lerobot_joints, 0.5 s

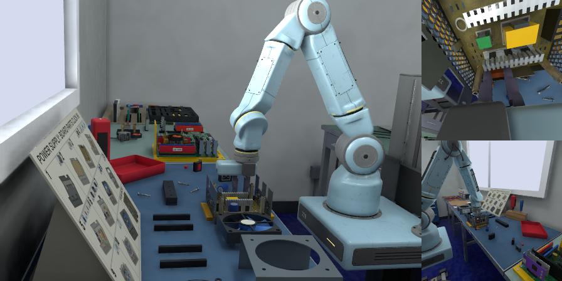R joints 14 22 21 136 -26 27 -73, 400 24 37, 0 0 -100, 100 -1 0, 18. Torso joints 458. Base. Camera 693 1067 411, -18 -96 -21, -98 17 6
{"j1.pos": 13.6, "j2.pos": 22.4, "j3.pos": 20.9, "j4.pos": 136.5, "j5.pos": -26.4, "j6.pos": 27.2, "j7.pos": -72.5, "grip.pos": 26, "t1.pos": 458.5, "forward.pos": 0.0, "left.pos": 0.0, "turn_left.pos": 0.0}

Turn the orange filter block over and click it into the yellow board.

{"j1.pos": 12.8, "j2.pos": 23.4, "j3.pos": 20.0, "j4.pos": 136.8, "j5.pos": -27.0, "j6.pos": 25.7, "j7.pos": -71.3, "grip.pos": 0, "t1.pos": 458.4, "forward.pos": 0.0, "left.pos": 0.1, "turn_left.pos": 0.0}
